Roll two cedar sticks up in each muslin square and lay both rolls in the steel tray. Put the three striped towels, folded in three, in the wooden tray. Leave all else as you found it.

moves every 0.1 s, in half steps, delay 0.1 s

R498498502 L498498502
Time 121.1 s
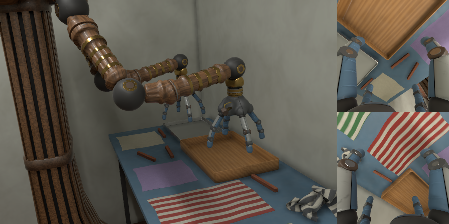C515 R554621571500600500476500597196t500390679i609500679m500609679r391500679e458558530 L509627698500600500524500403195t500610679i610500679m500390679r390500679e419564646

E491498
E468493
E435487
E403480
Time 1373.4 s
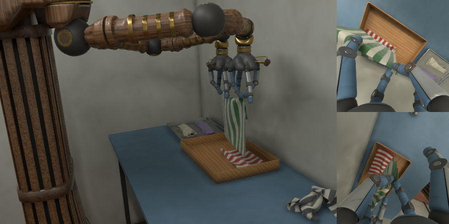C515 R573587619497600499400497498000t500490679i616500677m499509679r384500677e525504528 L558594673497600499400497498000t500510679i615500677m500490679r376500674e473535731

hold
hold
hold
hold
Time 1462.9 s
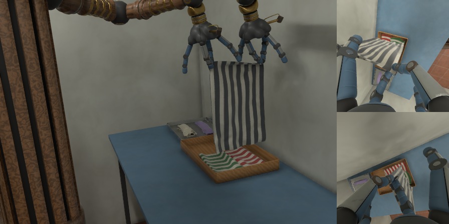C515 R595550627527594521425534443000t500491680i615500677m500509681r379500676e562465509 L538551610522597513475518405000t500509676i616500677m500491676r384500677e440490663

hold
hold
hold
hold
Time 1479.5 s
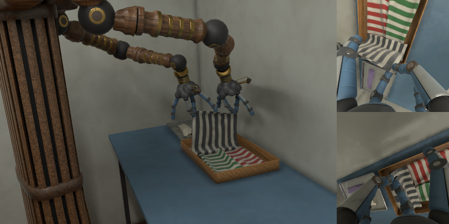C515 R578627701526594521425533443000t500491680i615500677m500509681r379500676e537520594 L521624685522597512475518405000t500509676i616500677m500491676r384500677e425539742

R489522526 L489522526
R489522526 L489522526
R489524526 L489524526
R489522526 L489524526e487506505
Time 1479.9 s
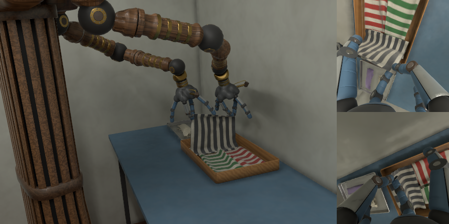C515 R575634709526594521425533443000t500491680i615500677m500509681r379500676e533524601 L519630692522597512475517405000t500509676i616500677m500491676r384500677e420542744

R491522528 L488522528e488502507
R491522528 L488522528
R489522526 L489522526
R490522525 L489522526
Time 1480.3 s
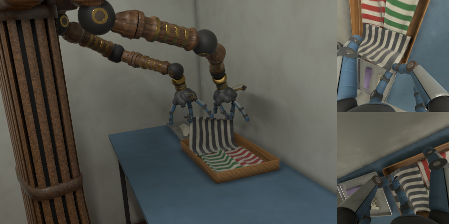C515 R574639714526594521425533443000t500491680i615500677m500509681r379500676e528529609 L517635698522597512475518405000t500509676i616500677m500491676r384500677e416543746

R489524526e462522552 L489522526
R489522526 L489524526
R489520526 L489524526
R490522525 L490522525e491504503
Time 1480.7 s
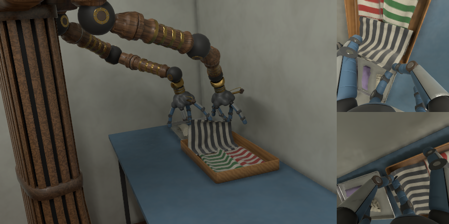C515 R572644721526594521425533443000t500491680i615500677m500509681r379500676e521533618 L515641704522597512475517405000t500509676i616500677m500491676r384500677e412545747

R491522523 L490522525e493502503
R492516519 L491518520
R492512512 L493510514
L497504505
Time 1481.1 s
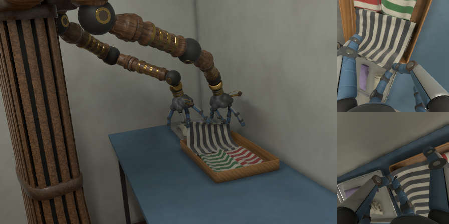C515 R570649727526594521425533443000t500491680i615500677m500509681r379500676e513537626 L513646710522597512475517405000t500509676i616500677m500491676r384500677e410545748

R497498498
R499496494
hold
hold
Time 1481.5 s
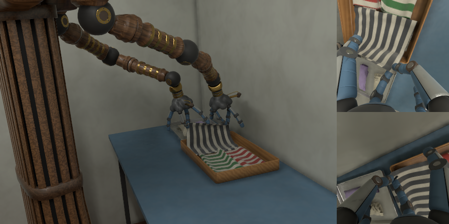C515 R570650727526594521425533443000t500491680i615500677m500509681r379500676e512537626 L513647710522597512475518405000t500509676i616500677m500491676r384500677e410546748

hold
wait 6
R500498490501502498500 L498500492
R500502486 L500504486502500501500
R503504478502504501500 L503508478
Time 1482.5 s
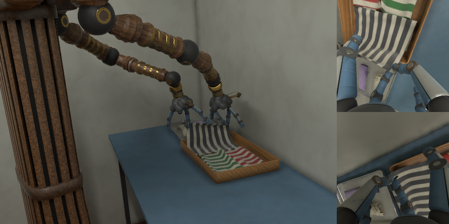C515 R570650726527594521425534444000t500491680i615500677m500509681r379500676e514537625 L513647710522597512475518405000t500509676i616500677m500491676r384500677e410546747

R504506473502504501500 L506510473503498499500
R506508470502504501500 L506510470504498501500
R505508472502504501500 L506510470e528506480
R505508472501504498500 L506512470503500499500e528506480
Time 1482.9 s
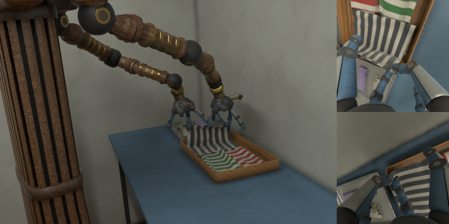C515 R572652722526594521423534446000t500491680i615500677m500509681r379500676e517538620 L515649704521597514475519405000t500509676i616500677m500491676r384500677e415548743

R504508473501504498500 L505512472504500501500
R504508473502506501500 L503512471
R504508473 L505510472503498499500
R505510475502504501500 L505512472
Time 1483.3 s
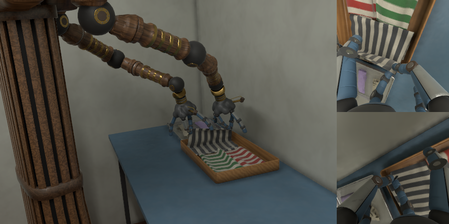C515 R573655716527594521421534449000t500491680i615500677m500509681r379500676e520539615 L517653699521596516476521405000t500509676i616500677m500491676r384500677e419551739

R504510476502504501500 L504514473502500501500
R504510476502504501500e497506501 L504516473503500502500
R504510476500506500500 L505516475
R503508478 L505516475e522506479
